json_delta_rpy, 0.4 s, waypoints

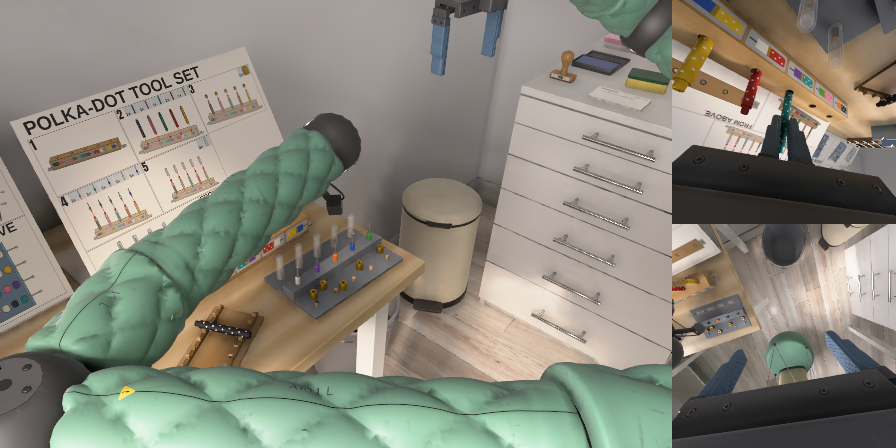R 636 -80 308, 0 0 -100, 0 -100 0, 110. L 765 269 93, 56 42 -71, -60 80 0, 11. Camera 108 635 620, 61 -53 -59, -65 -76 1

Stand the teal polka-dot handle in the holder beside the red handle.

{"right": {"position": {"x": 0.0, "y": 0.2, "z": 0.0}, "rotation": {"roll": 0.1, "pitch": -0.1, "yaw": 0.0}}, "left": {"position": {"x": -0.3, "y": 0.0, "z": -24.0}, "rotation": {"roll": 0.1, "pitch": 0.1, "yaw": 0.0}, "grip": 0.00}}
